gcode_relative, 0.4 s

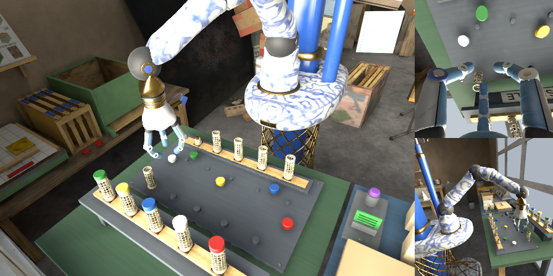R 565 -120 107, -2 0 -100, 62 79 -1, 39, tips 0 -28 147, 24 13 146, -24 14 146. Base. Camera 946 337 566, -62 -50 -60, -57 82 -9

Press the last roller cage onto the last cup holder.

G91 G1 X54.8 Y-23.0 Z-7.5 A0.0 B0.0 C0.0 S40.0
